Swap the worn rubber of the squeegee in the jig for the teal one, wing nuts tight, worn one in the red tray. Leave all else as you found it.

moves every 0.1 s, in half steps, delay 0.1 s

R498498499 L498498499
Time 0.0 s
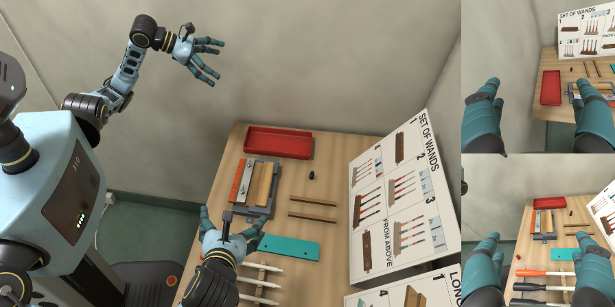C547 R489652339512549586598509481112t519434631i519566631m481566631r481434631e432668255 L479625462585552504490523403112t519566631i519434631m481434631r481566631e388657472

R498496499 L498496499
R498490499e500490500 L498488499e500490500
R498478499e500480500 L497478497e500478500
R499466497e498466499 L497464497e498466499
R497454497e500456500 L496454499e500454500
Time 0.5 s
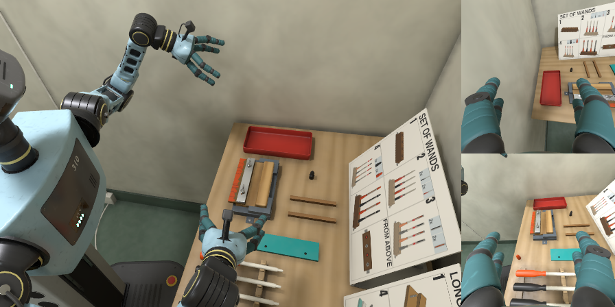C547 R490650340512549586598510481112t519434631i519566631m481566631r481434631e432665255 L479623462585553504490523403112t519566631i519434631m481434631r481566631e388654472

R497442497e502448501 L498442499e503444503
R496436499e506444502 L498436499e505438504
R498436499e506442502 L498434499e505438504
R498440499e502444501 L496440499e501442503
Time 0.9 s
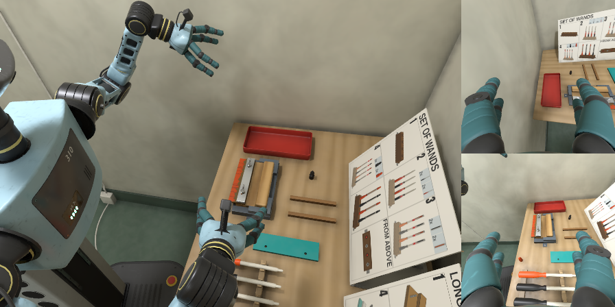C547 R489640339512549586598510481112t519434631i519566631m481566631r481434631e433656255 L479614462585553504490523403112t519566631i519434631m481434631r481566631e389645473

R498444499e500446500 L497444497e500444500
R498446499e500446500 L497444497e500446500
R498444499e500446500 L499442497e502444501
R499444497e500444500 L498442499e502444501
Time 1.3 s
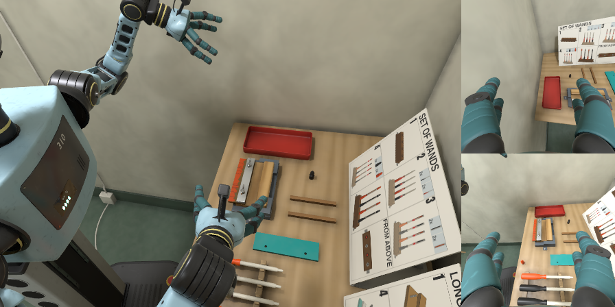C547 R489631340512549586598509481112t519434631i519566631m481566631r481434631e433647255 L479604462585553504490523403112t519566631i519434631m481434631r481566631e389635473

R499442497e500444500 L498442499e500442500
R497442497e500444500 L496442499e500442500
R496444499e500446500 L496444499e498446499
R496446499e500446500 L497444497e500446500
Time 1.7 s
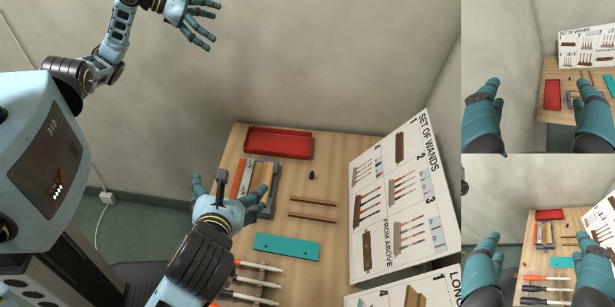C547 R490621339512549586598509481112t519434631i519566631m481566631r481434631e433637255 L479594462585553504490523403112t519566631i519434631m481434631r481566631e389626473

R498446499e500446500 L499444497e500446500
R498446499e500446500 L499444497e500444500
R498446499e500446500 L498446499e498446499
R496444499e500446500 L496444499e498446499
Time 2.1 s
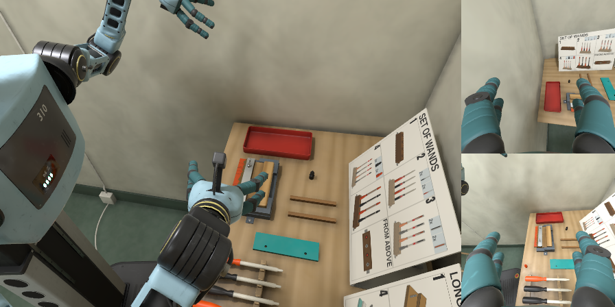C547 R489612340512549586598509481112t519434631i519566631m481566631r481434631e433628255 L479585462585553504490523403112t519566631i519434631m481434631r481566631e389617473

R497444497e500446500 L496444499e500446500
R497446497e500446500 L496446499e500446500
R499446497e502446501 L497446497e500446500
R498446499e502446501 L499446497e500446500
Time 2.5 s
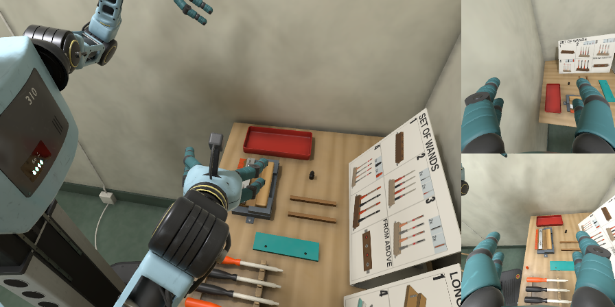C547 R489603339512549586598509481112t519434631i519566631m481566631r481434631e433619255 L479576462585553504490523403112t519566631i519434631m481434631r481566631e389608473

R498450499e499448502 L499448497e498448499
R496458499e494452500 L498458499e493456495
R496470499e494464500 L496470499e495468496
L496482499
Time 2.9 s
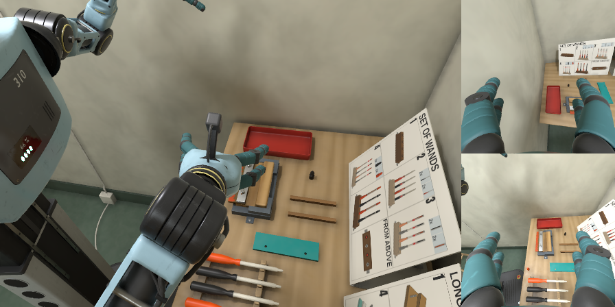C547 R489595340512549586598509481112t519434631i519566631m481566631r481434631e432611255 L479569462585553504490523403112t519566631i519434631m481434631r481566631e388600472

hold
hold
hold
hold
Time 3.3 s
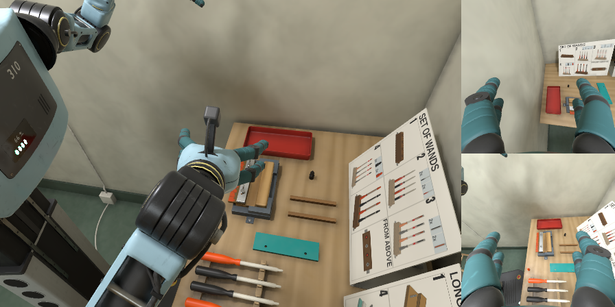C547 R489594340512549586598509481112t519434631i519566631m481566631r481434631e432610255 L479567462585553504490523403112t519566631i519434631m481434631r481566631e388599472

hold
R499528502496506505500t500504500i500496500m500496500r500504500 L507520516495496502500t500495500i500505500m500505500r500495500
R501564507493514512500t500505500i500495500m500495500r500505500 L519548533491492505500t500488500i500512500m500512500r500488500
R500604515488524519500t500505500 L531586551486488509500t500488500i500512500m500512500r500488500
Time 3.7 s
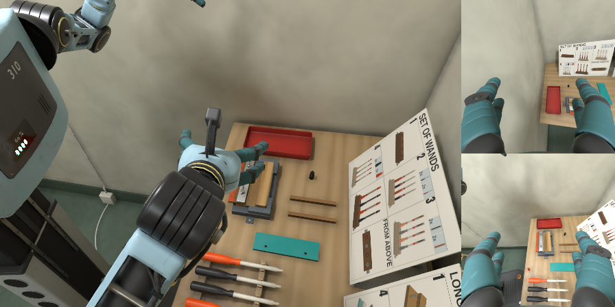C547 R490598340513551585597512478109t519437631i519563631m481563631r481437631e431611255 L480570464584554504491521402106t519561631i519438631m481438631r481562631e387600472

R499630519484532524500t500504500i500496500m500496500r500504500 L540612557484486513500t500489500i500511500m500511500r500489500
R488646519483538528500t500504500i500496500m500496500r500504500 L542632551483486517500t500489500i500511500m500511500r500489500e481522484
R481654516480544529500t500504500i500496500m500496500r500504500 L543642539484486519500t500489500i500511500m500511500r500489500e483514489
R468654509480546529500t500504500i500496500m500496500r500504500 L539648520486490520500t500489500i500511500m500511500r500489500e488510491
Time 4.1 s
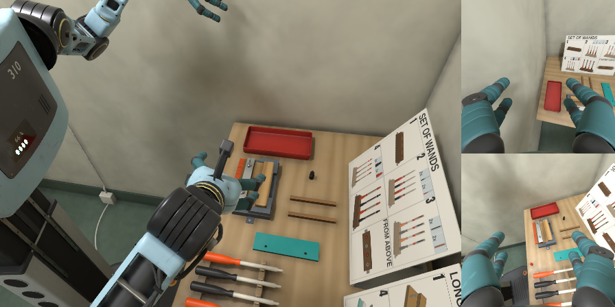C547 R490618343519560578590522461100t519442631i519559631m481559631r481441631e426615255 L487588472580560504497512401081t519548631i519450631m481450631r481550631e385604469

R459652505480550529500t500504500i500496500m500496500r500504500 L540650503487494521500t500498500i500503500m500503500r500497500e496508494
R446648500480552529500t500504500i500496500m500496500r500504500 L537650487489498522500t500494500i500509500m500509500r500491500e505504498
R437642496477556530500t500504500i500496500m500496500r500504500 L537648472492500520500t500499500i500501500m500501500r500499500e514500501
R425634489476560529500t500504500i500496500m500496500r500504500 L535644456494504521500t500495500i500506500m500506500r500494500
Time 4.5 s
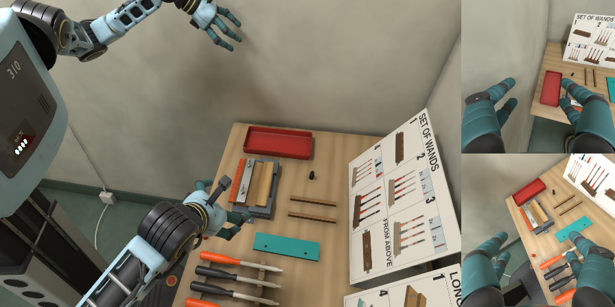C547 R482647344529574561566530432090t519448631i519553631m481553631r481447631e413622256 L495616472571571502499503400063t519540631i519460631m481460631r481540631e385605468

R413628480476564529500t500504500i500496500m500496500r500504500 L532640442496506522500t500500499i500500499m500500499r500500499
R400616469472568528500t500504500i500496500m500496500r500504500 L531634428497510523500i500501500m500501500
R395604460470568527500t500504500i500496500m500496500r500504500 L530628415498514521500t500501500r500501500
R408576461474558522500t500504500i500496500m500496500r500504500 L528620403501518520500
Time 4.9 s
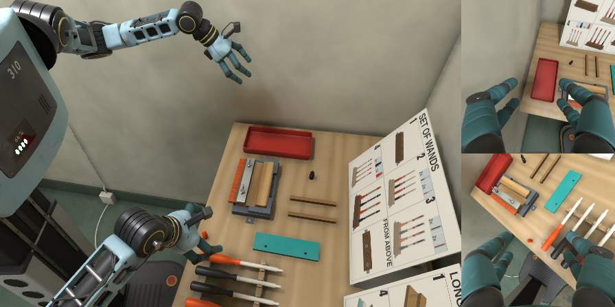C547 R467668339534586537531527409081t519452631i519549631m481549631r481451631e399628261 L501640461561579497494501400062t519539631i519461631m481461631r481540631e391606469

R429552467479544515500t500504500i500496500m500496500r500504500 L528614393502520518500
R458526477488526508500t500504500i500496500m500496500r500504500 L525606383504522517500
R479512487t500504500i500496500m500496500r500504500 L524598374504524517500
Rt500504500i500496500m500496500r500504500 L523586367507528516500
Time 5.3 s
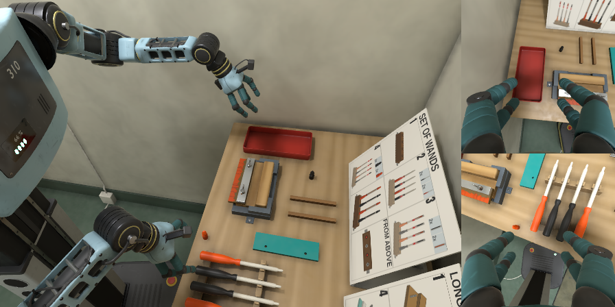C547 R458675335534591522511520403072t519457631i519545631m481545631r481455631e391630263 L505659443551585492482501402062t519539631i519461631m481461631r481540631e402613463

Rt500504500i500496500m500496500r500504500 L521576360508530512500
Rt500504500i500496500m500496500r500504500 L516566356509532510500
Rt500505500i500496500m500496500r500504500 L514558351512534509500
Rt500505500i500496500m500496500r500504500 L511548347512536507500
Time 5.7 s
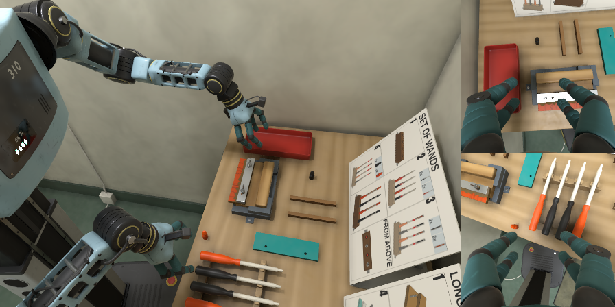C547 R458675335534591522510520403063t519462631i519541631m481541631r481459631e391630263 L508672420543589488465505406062t519539631i519461631m481461631r481540631e412621451

Rt500505500i500496500m500496500r500504500 L511538349514538503500
Rt500505500i500495500m500496500r500505500 L507526374512532503500
Rt500505500i500495500m500495500r500505500 L503516406509524499500
Rt500505500i500495500m500495500r500505500 L500506446504514500500
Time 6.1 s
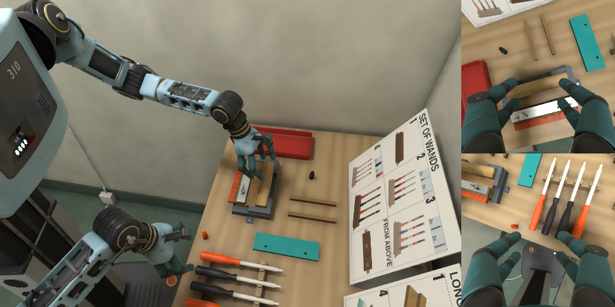C547 R458675335534591522510520403052t519468631i519536631m481536631r481464631e391630263 L510677398539591487448511415062t519539631i519461631m481461631r481540631e420624440

Rt500505500i500495500m500495500r500505500
Rt500506500i500495500m500495500r500505500
Rt500506500i500495500m500495500r500505500
Rt500506500i500494500m500494500r500506500
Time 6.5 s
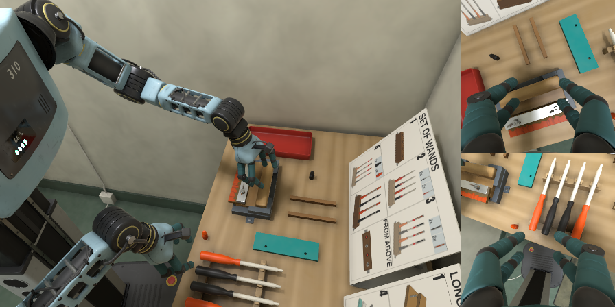C547 R458675335534591522510520403040t519475631i519531632m481531631r481469631e391630263 L510678395538591487445511417062t519539631i519461631m481461631r481540631e421625438

Rt500506500i500494500m500494500r500506500
Rt500506500i500494500m500494500r500506500
Rt500506500i500494500m500494500r500506500
Rt500506500i500494500m500494500r500506500
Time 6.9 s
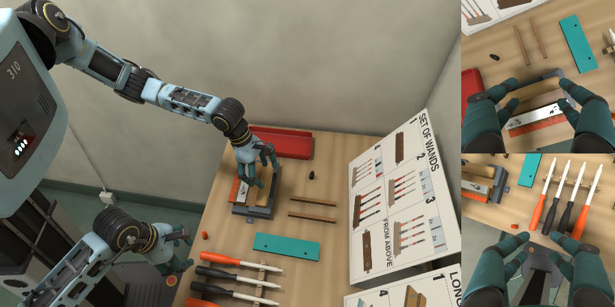C547 R458675335534591522510520403028t519481631i519525632m481525632r481475632e391630263 L510678395539591487445511417062t519539631i519461631m481461631r481540631e421625438

R496500499t500506500i500494500m500494500r500506500 L496498500
Rt500506500i500494500m500494500r500506500
Rt500506500i500494500m500494500r500506500
Rt500506500i500494500m500494500r500506500 L498498499
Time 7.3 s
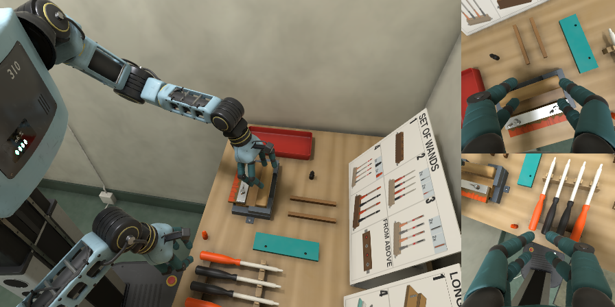C547 R458675335534591522510520403012t519489631i519517632m481518632r481483632e391630263 L509678395539591487445511417062t519539631i519461631m481461631r481540631e421625439

Rt500506500i500494500m500494500r500506500
Rt500505500i500494500m500494500r500506500
Ri500494500m500494500r500506500
Ri500494500m500494500r500506500 B504504501
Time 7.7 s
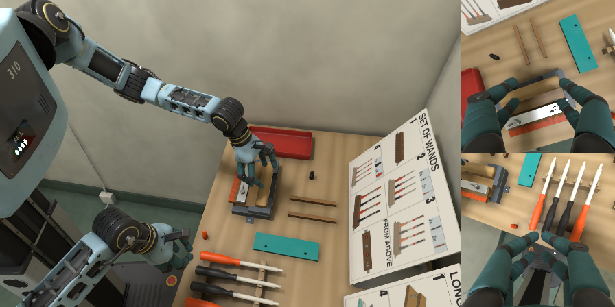C547 R458675335534591522510520403000t519495632i519511632m481511632r481489632e391630263 L509678395539591487445511417062t519539631i519461631m481461631r481540631e421625439

Ri500494500m500494500r500506500 B512511504
Rt500503498i500496498m500496498r500504498 B523521508
R505500509497500501500i500494497m500496498r500504498 B532529512
B539536514
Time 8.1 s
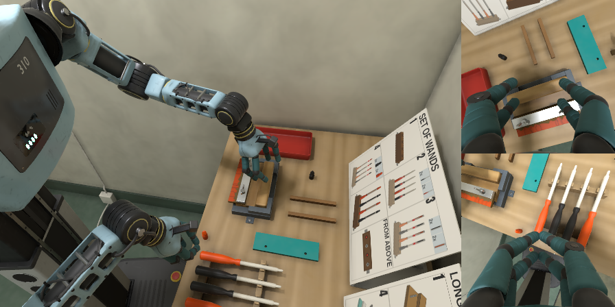C547 R465675343534591523513520403000t519496631i519508632m481507631r481493631e401630271 L516677405539591488447512416062t519539631i519461631m481461631r481540631e427625447

Rt500504498i500493497m500495498r500505498 B544541515
B547544516
B546543517
B543541516
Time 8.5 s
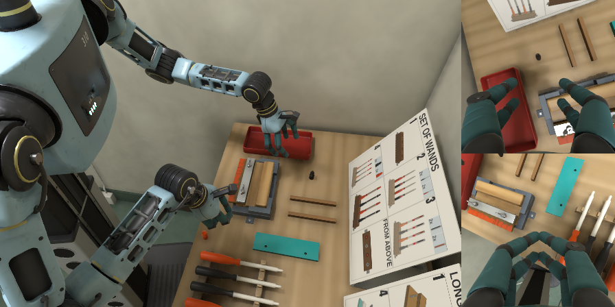C547 R486675367532592524517519403000t519496631i519508631m481507631r481494631e424630291 L534678430539591489451511413062t519539631i519461631m481461631r481540631e442625467

Rt500503499i500494498 B539536514
B532529511
Ri500495498r500504498 B523521508
Rm500496498 B513512504
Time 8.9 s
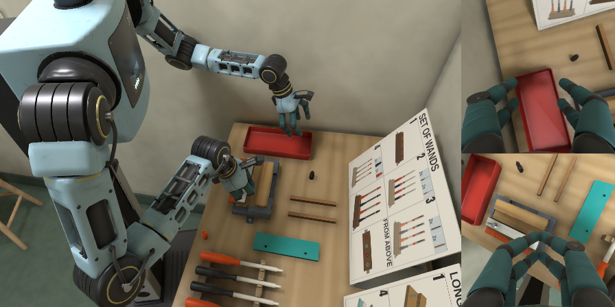C547 R498675383531592524520519404000t519495631i519508631m481507631r481494631e437630303 L544678448539591490454510412062t519539631i519461631m481461631r481540631e450625480

Rt500503498
hold
hold
hold
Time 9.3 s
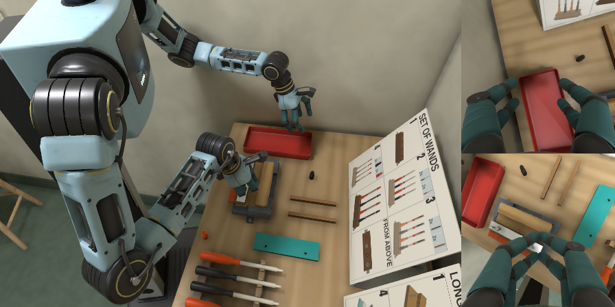C547 R499675384532591525520519404000t519495631i519508631m481507631r481494631e441630306 L545677449540591491454511412062t519539631i519461631m481461631r481540631e452625484

Rt500502499
Ri500496498
hold
hold
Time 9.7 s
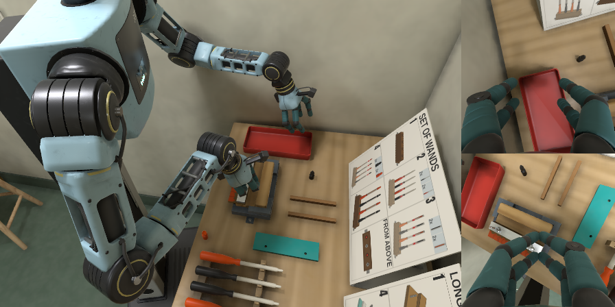C547 R500675384531592525520519404000t519495631i519508631m481507631r481494631e441630306 L545678450540591491454511412062t519539631i519461631m481461631r481540631e452625484

Ri500496498
hold
hold
Rr500503498
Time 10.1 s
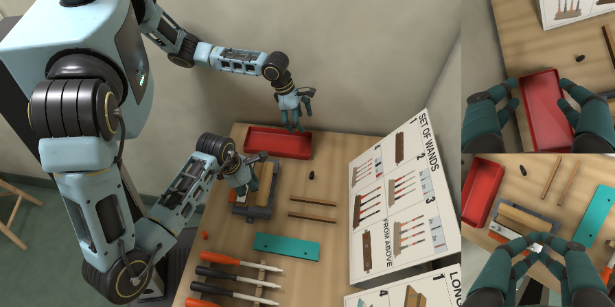C547 R500675384531592525520519404000t519495631i519508631m481507631r481494631e441630306 L545678449540591491454511412062t519539631i519461631m481461631r481540631e452625484

Rm500497498 Le494514478
Le485526455
Rt500502499 Le480536436
Le481534430
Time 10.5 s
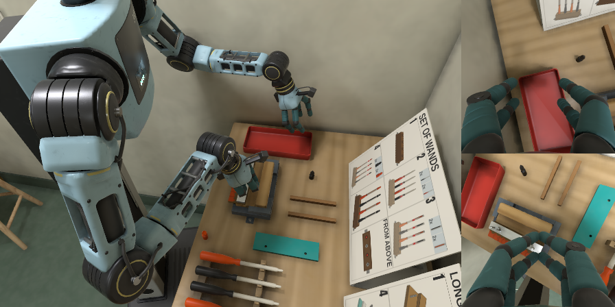C547 R500675384531592525520519404000t519495631i519508631m481507630r481494630e441630306 L545677449540591490454511412062t519539631i519461631m481461631r481540631e451626481

hold
Ri500497498 Le494512467
hold
hold
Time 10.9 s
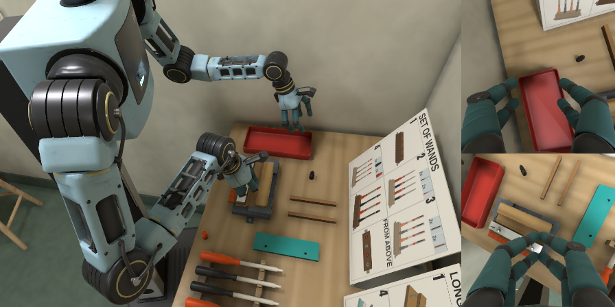C547 R500675384531592525520519404000t519495631i519508631m481507630r481494630e441630306 L545678449540591490454511412062t519539631i519461631m481461631r481540631e449631471

hold
hold
R479510504501500503500
R458522509505498504500
R431536516506498507500
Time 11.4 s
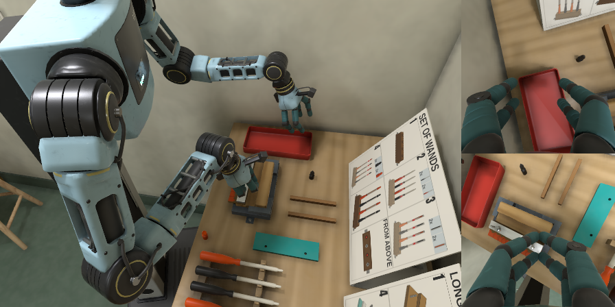C547 R497677385530592526520520404000t519495630i519508630m481507630r481494630e440630306 L545678449540591491454511412062t519539631i519461631m481461631r481540631e449631471

R420544518508498507500
R427540516506498507500
R444530512506498507500
R467518506
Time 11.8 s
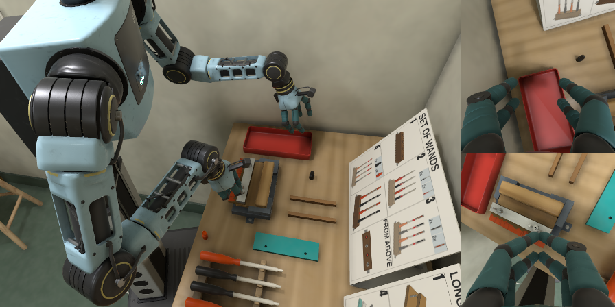C547 R486683388527592529521524405000t519495630i519508630m481507630r481494630e433629305 L545677449540591491454511412062t519539631i519461631m481461631r481540631e449631471

R483510504
hold
hold
hold
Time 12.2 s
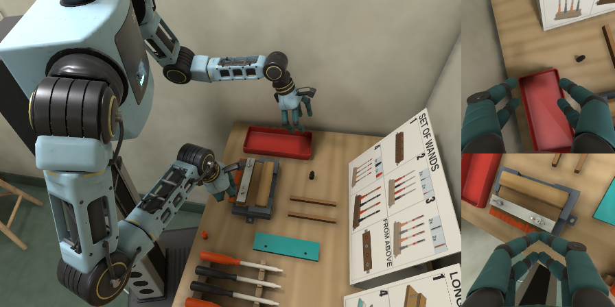C547 R484685388525592530521526406000t519495630i519508630m481507630r481494630e432629305 L545678449540591491454511412062t519539631i519461631m481461631r481540631e449631471

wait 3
R511504504491500507500e524512520
R523510511481500516500e545526548
R539516522469500524500e568536583
R549518528462500530500e583536606
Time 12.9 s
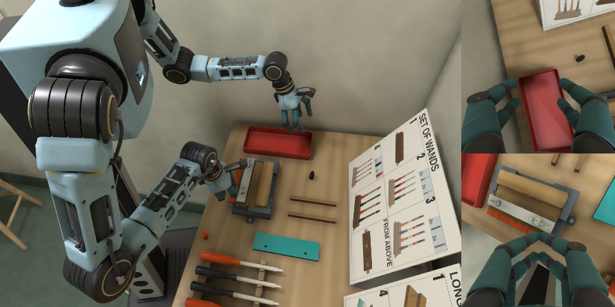C547 R486686389521595525519521404000t519495630i519508630m481507630r481494630e437632312 L545677449540591491454511412062t519539631i519461631m481461631r481540631e449631471

R551524529461500534500
R543530526464500531500
R528530517474500522500
R512526509487492510500
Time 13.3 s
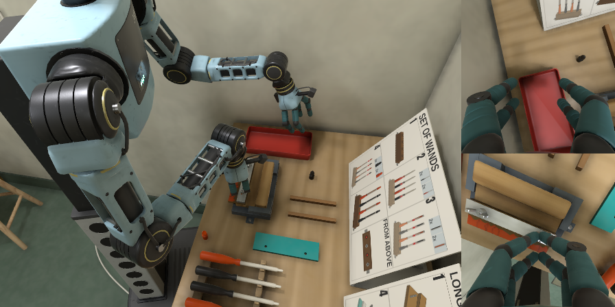C547 R494691393503600503517503402000t519495630i519508630m481507630r481494630e450636329 L545678450540591491454511412062t519539631i519461631m481461631r481540631e449631471

R502516501495450502500
R498508499500402500500
R499502497501366498500e561480466
R499500497502350501500
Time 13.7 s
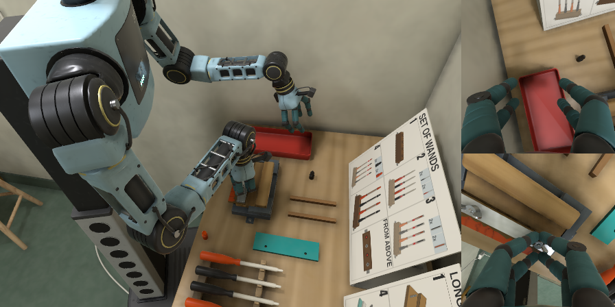C547 R494694394500600499549499413000t519495630i519508630m481507630r481494630e457634328 L545677449540591491454511412062t519539631i519461631m481461631r481540631e449631471

R499500497502346501500t500505498i500491497m500492497r500508497
R499500497501346503500t500508496i500487494m500488495r500512494
R498498499502346501500e565468478
R498498499502346501500
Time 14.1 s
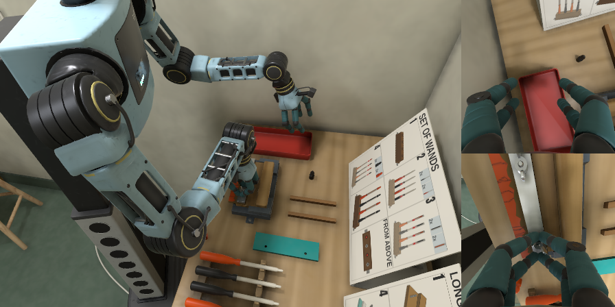C547 R495694394500600500598500482000t519496630i519507630m481505630r481494630e467630323 L545678449540591491454511412062t519539631i519461631m481461631r481540631e449631471

R498498499502344501500t500508497i500487494r500512495
R498500499499344502500
R498500499499346502500
R498500499499346502500t500508497
